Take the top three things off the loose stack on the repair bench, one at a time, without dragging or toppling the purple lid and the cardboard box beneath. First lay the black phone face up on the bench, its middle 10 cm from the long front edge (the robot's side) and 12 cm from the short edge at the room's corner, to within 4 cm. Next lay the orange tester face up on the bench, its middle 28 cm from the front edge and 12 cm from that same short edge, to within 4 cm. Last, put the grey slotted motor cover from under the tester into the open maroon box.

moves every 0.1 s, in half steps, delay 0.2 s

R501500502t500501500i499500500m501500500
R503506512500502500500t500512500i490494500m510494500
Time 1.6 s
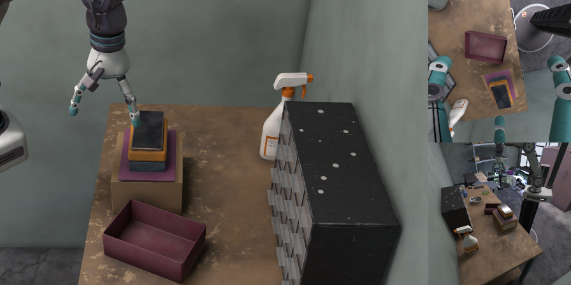C537 R465661482500600500428500569119t500431623i559534623m441534623e413612507

R506516526500508500500
R511528547500516500500t500506501i494496502m506496502
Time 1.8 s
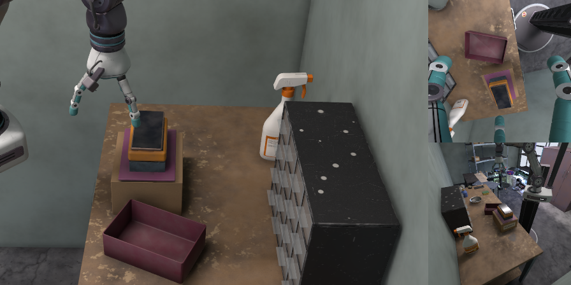C537 R465661483500600500428500569119t500432623i559534623m441534623e413612507

R517540567500526500500t500517502i477487502m523487502
R518546575500532500500t500499499i499499499m501499499
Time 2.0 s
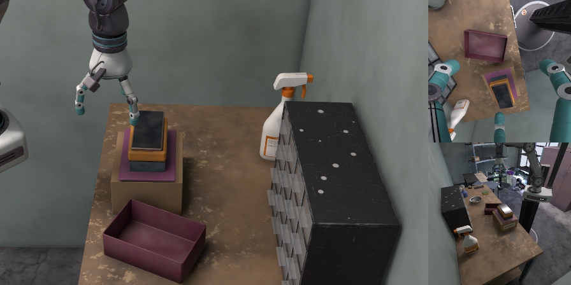C537 R466663486500600500431500572103t500442624i550529624m450529624e413611508

R518548575500534500500t500498499
R519546572500536500500t500497499i501501498m499501498
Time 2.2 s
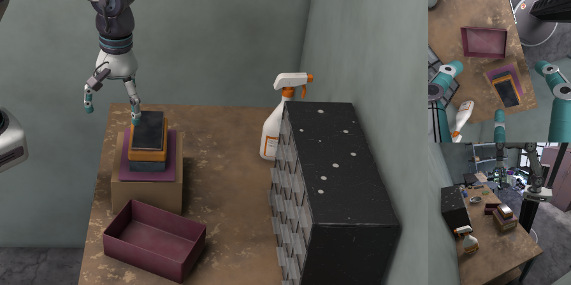C537 R468668494500600500439500579086t500448625i542524626m458524626e413611510

R518544568500536500500t500499499i505503498m495503498
R517542567500536500500i503502499m497502499
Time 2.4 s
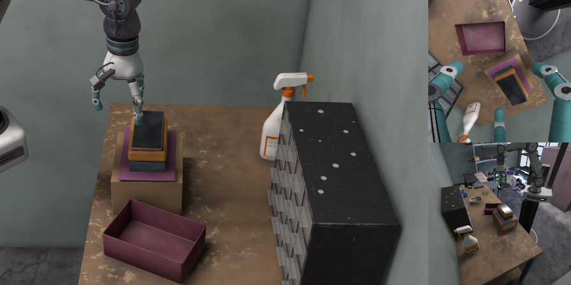C537 R470673502499600500449500586094t500444624i546526624m454526624e413611513

R518542568500536500500
R517544571499536498500
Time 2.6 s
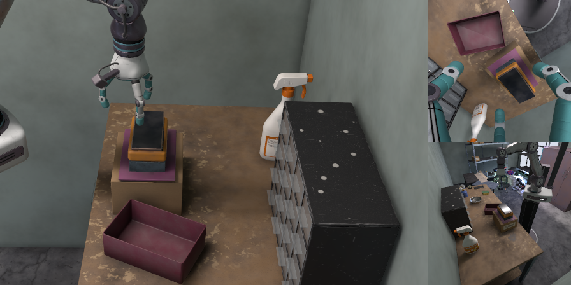C537 R471678509499600500461500592093t500445624i545526623m455526623e415611516

R518546573499536498500
R519544570500532500500
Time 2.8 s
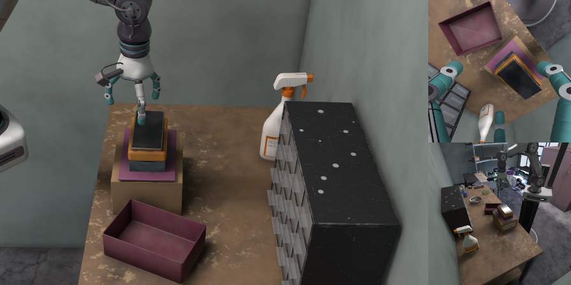C537 R473683517499600500474500597098t500444623i548528623m452528623e417612518

R518540564500526500500
R513532551500520500500
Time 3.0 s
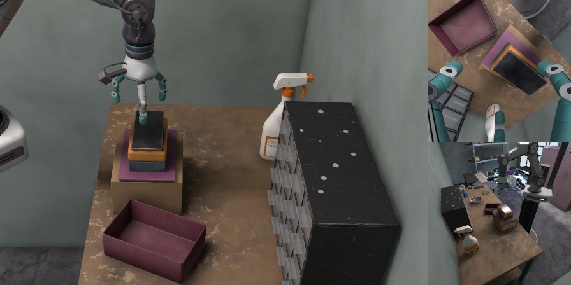C537 R475688525500600500487500599098t500444623i548528623m452528623e419613522

R508522536499512498500
R503512518499506498500
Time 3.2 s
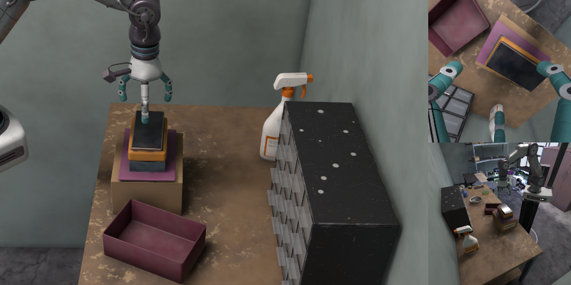C537 R477692531499600500496500600099t500444623i548528623m452528623e422615525

R500504506
R500500500500500500500
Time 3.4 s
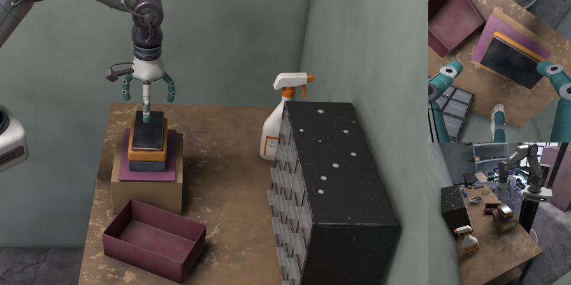C537 R478694535500600500499500600099t500444623i548528623m452528623e424616527

hold
hold
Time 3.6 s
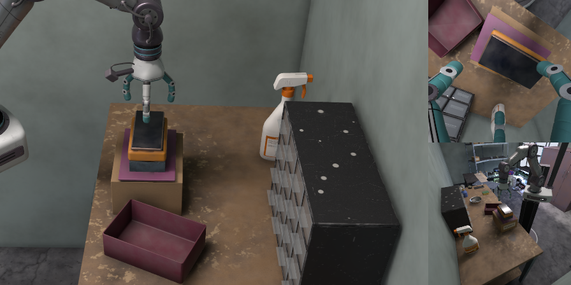C537 R478694535500600500500500600099t500444623i548528623m452528623e424616527

hold
R499500498
R499510498e500512500
R499528498e500528500
R500542500e500540500
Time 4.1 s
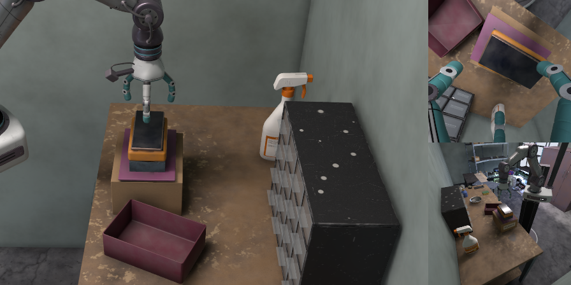C537 R478694535500600500500500600099t500444623i548528623m452528623e424616527

R500548500e503544501
R500548500e502544499
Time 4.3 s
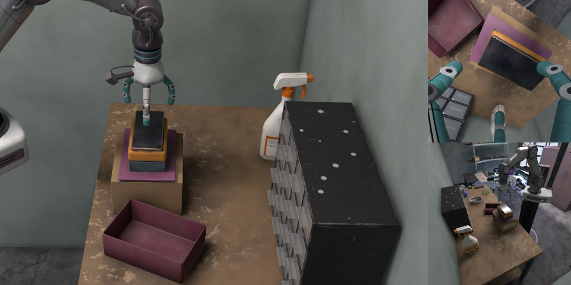C537 R478697535500600500500500600099t500444623i548528623m452528623e424619527

R500538500e500542500
R499522498e497532499
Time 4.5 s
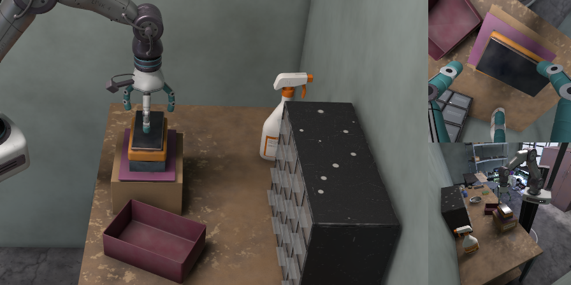C537 R478703535500600500500500600099t500444623i548528623m452528623e425624527

hold
hold
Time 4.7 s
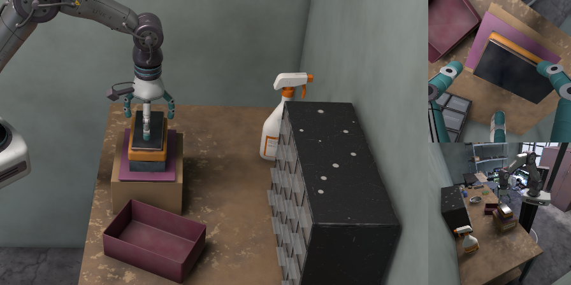C537 R478707535500600500500500600099t500444623i548528623m452528623e425629527

hold
hold
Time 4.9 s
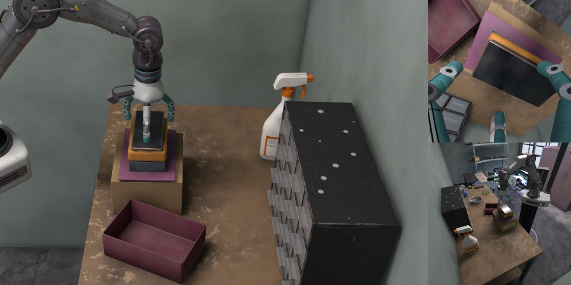C537 R478708535500600500500500600099t500444623i548528623m452528623e424630527

hold
R499514503
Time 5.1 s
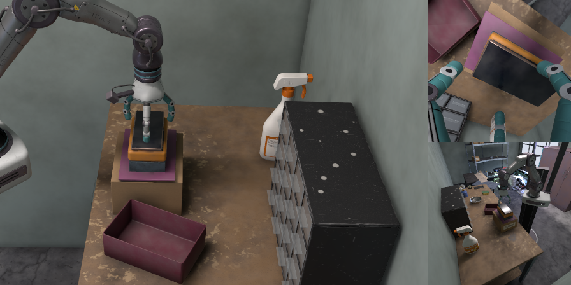C537 R478708535500600500500500600099t500444623i548528623m452528623e424630527

R497528503
R497538503
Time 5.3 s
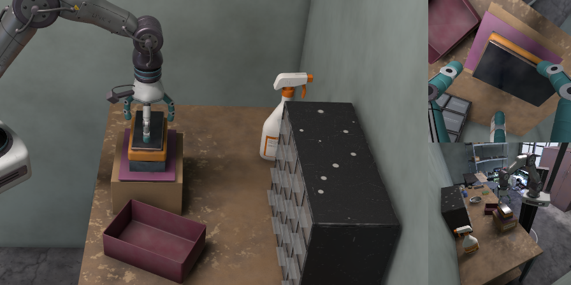C537 R478708535500600500500500600099t500444623i548528623m452528623e424630527

R496540502
R498532501
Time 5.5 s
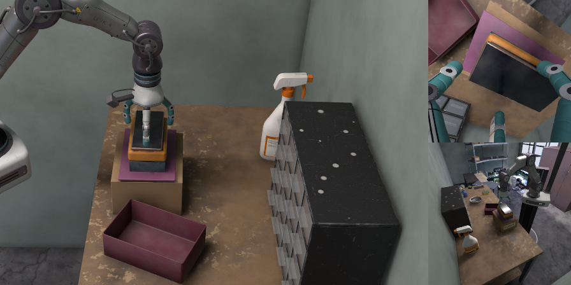C537 R477712535500600500500500600099t500444623i548528623m452528623e425631527

R500522500
R500512500
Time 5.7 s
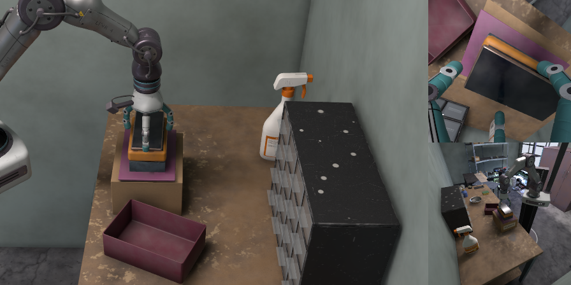C537 R477716536500600500500500600099t500444623i548528623m452528623e426632528

hold
hold
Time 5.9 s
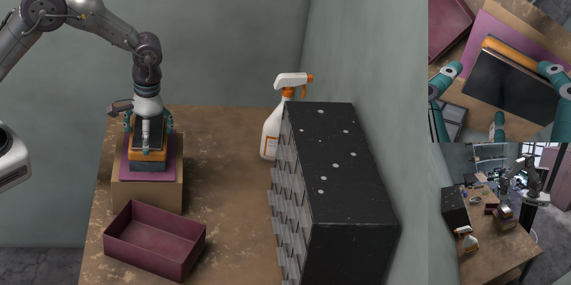C537 R477718536500600500500500600099t500444623i548528623m452528623e427633528

hold
Rt500507500i495497500m505497500
hold
Rt500505500i495497500m505497500
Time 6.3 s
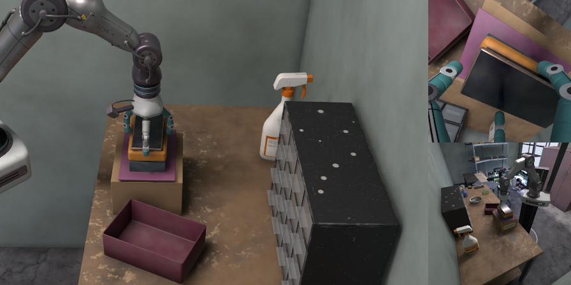C537 R477719536500600500500500600097t500445623i548528623m452528623e427633528

Ri495497500m505497500
Ri495497500m505497500
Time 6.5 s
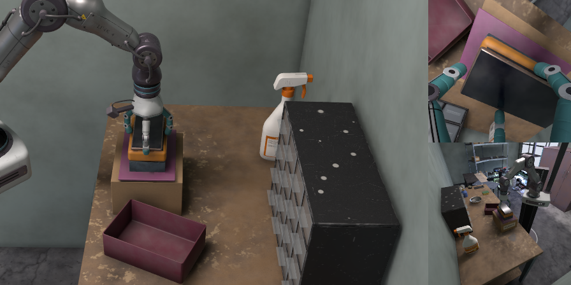C537 R477719536500600500500500600089t500450623i545526623m455526623e427633528

Rt500501500i495497500m505497500
Rt500503500i500500501m501500500
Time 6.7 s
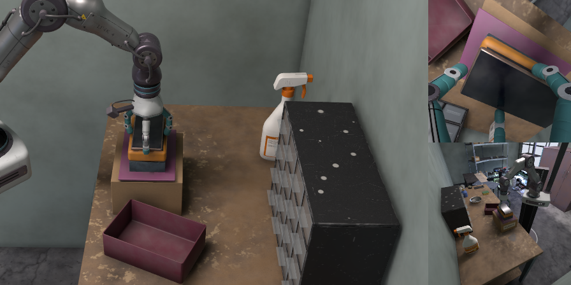C537 R477719536500600500500500600085t500450623i543525623m458524623e427633528

Rt500504500
Rt500504500
Rt500505500i490494499m510494500
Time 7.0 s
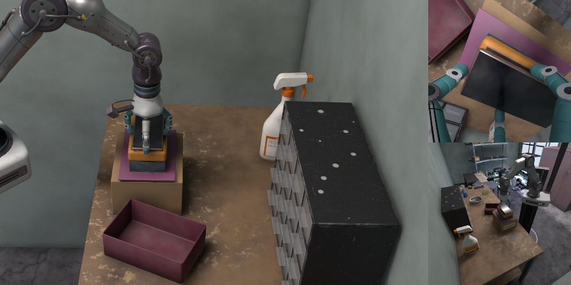C537 R477719536500600500500500600084t500451623i542524623m459524623e427633528

Rt500512500i481489498m519489498
Rt500518498i474485495m527485495
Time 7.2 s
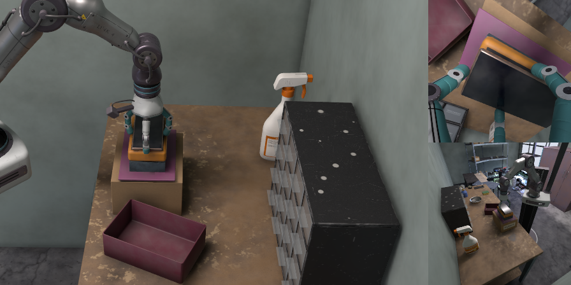C537 R477718536500600500500500600083t500453623i543525624m458524623e427633528

hold
hold
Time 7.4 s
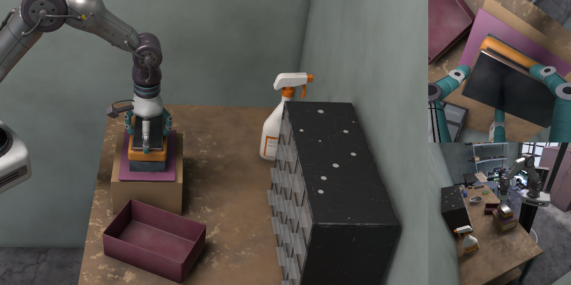C537 R477719536500600500500500600079t500454623i541523623m460523623e427633528

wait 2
R498480501i475486495
R497464508
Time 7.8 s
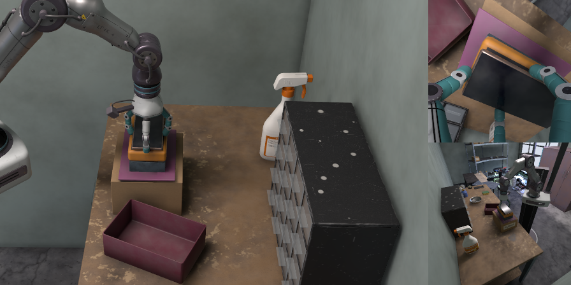C537 R477719536500600500500500600078t500456623i540523623m461523623e427633528

R494462537
R489470572
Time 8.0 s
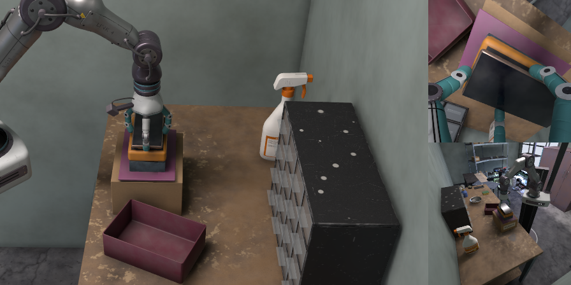C537 R477716536500600500500500600078t500456623i540523623m461523623e427632528

R487482592i475487495
R484494602i475487495
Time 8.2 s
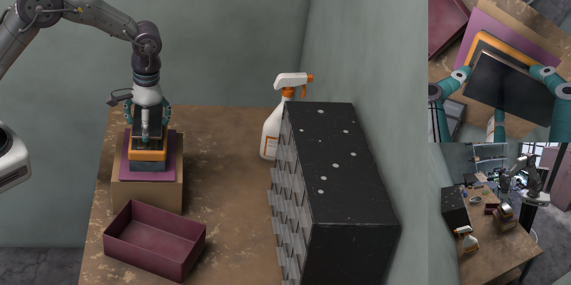C537 R476712541500600500500500600078t500456623i540523623m461523623e425631529

R483498605i474487495
R485500604i474487495m525486494
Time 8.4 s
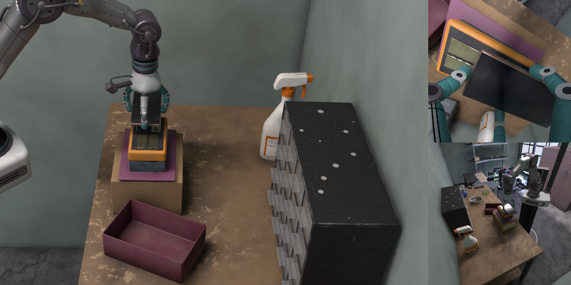C537 R474711552500600500500500600078t500456623i540523623m461523623e424631533

R484500602i474487495
R484500602502498499500i474487495
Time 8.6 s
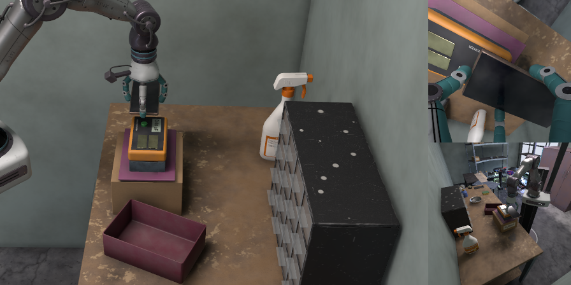C537 R473711563500600500500500600078t500456623i540523623m461523623e424632539

R485498604i474488495m526487494
R485500604i474488495m525487494
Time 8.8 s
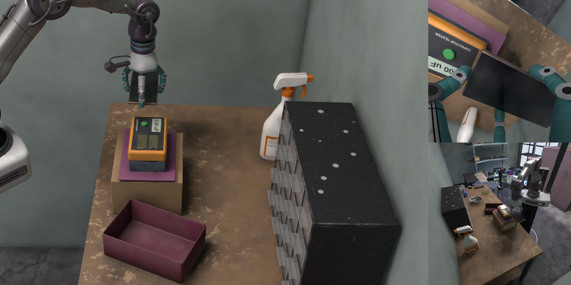C537 R471711574500600500500500600078t500456623i540523623m461523623e424635544

R485514599i474488495m526487494
R488532590500498500500i474488495m526487494
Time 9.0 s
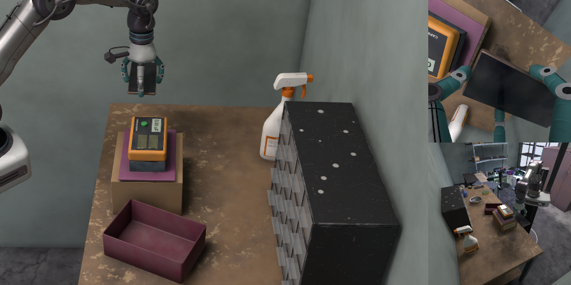C537 R469711586500600500499500600078t500456623i540523623m461523623e424638550

R491558567i474488495m526487494
R494584544i474488495m526487494
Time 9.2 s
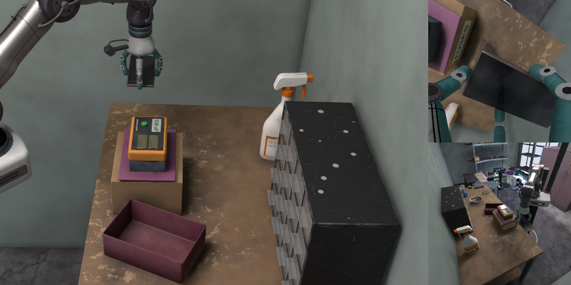C537 R467713596500600500499500600078t500456623i540523623m461523623e425642557

R498598520i474488495m526487494
R499602507i474488495m526487494
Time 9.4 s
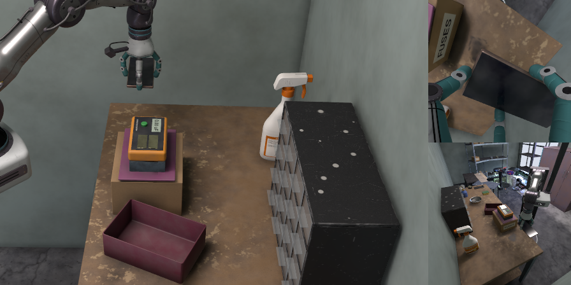C537 R466720603499600499498501600078t500456623i540523623m461523623e426648562

R500604500i474489495m526487494
R501602497i473489495m526487494
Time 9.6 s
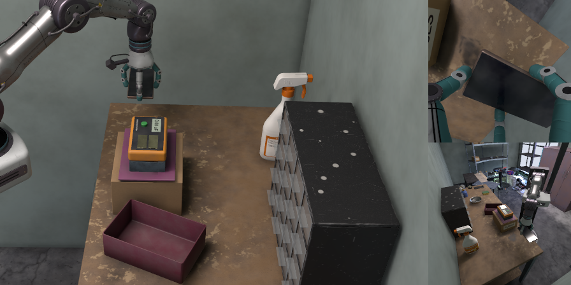C537 R466732605499600499498501600078t500456623i540523623m461523623e428653566

R501594497i473489495m526487494
R499584498i473489495m526487494
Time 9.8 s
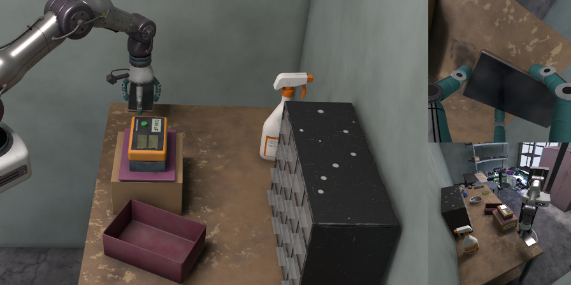C537 R466743605499600499498501600078t500456623i540523623m461523623e429658568

R499566498i473489495m526487494
R501548497i473489495m526488494
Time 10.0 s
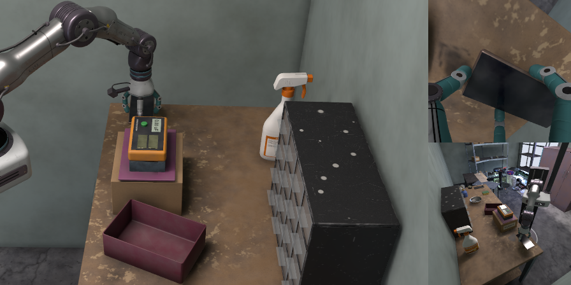C537 R466753605499600499498501600078t500456623i540523623m461523623e431664570

R501532497i473489495m526488494
R501518497i473489495m526488494
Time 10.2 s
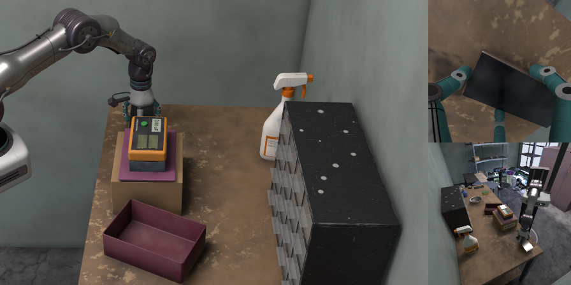C537 R466761605500600499498501600078t500456623i540523623m461523623e433671571

R498506496i473489495m526488494
R498500496i473490495m526488494
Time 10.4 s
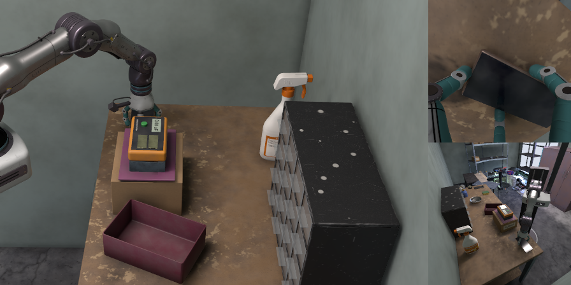C537 R466763605500600499498501600078t500456623i540523623m461523623e433672571

Ri473490495m526488494
Ri473490495m526488494
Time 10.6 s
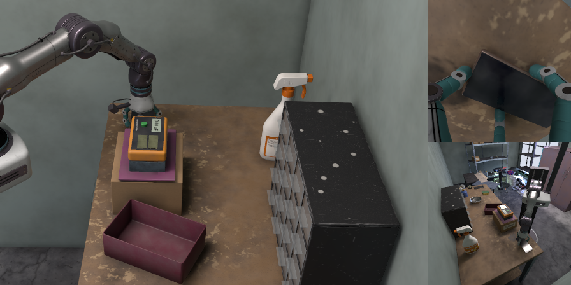C537 R466764605500600500498500600078t500456623i540523623m461523623e433672572

Ri473490495m526488494
Ri473490495m526488494
R501498497i472490495m526488494
R500498496i472490495m526488494
Ri472490495m526488494
Ri472491495m526488494
Ri472491495m526488494
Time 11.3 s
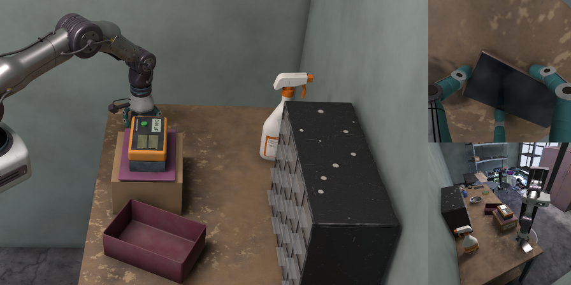C537 R466764605500600500498500600078t500456623i540523623m461523623e433672572

Ri472491495m526488494
Rt500515498i472491495m526488494
R501500497i472491495m527488494
R501502497i472491495m527488494
R499498498i472491495m526488494
Ri472491495m526489494
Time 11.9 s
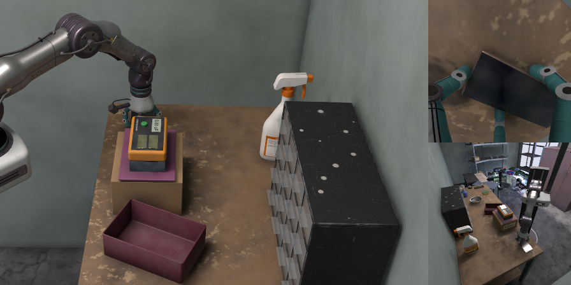C537 R466764605500600500498500600078t500456623i540523623m461523623e433672571

R501498497i472491495m527488494
Ri472491495m527489494
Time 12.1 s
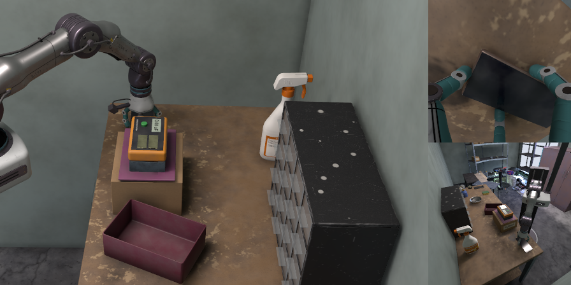C537 R466764605500600500498500600078t500456623i540523623m461523623e433672572

Ri472491495m527488494
Ri472491495m527488494
Rt500511499i478493498m521491497
Rt500504500i493498500m507497500
R499496498t500499500i501501500m499501500
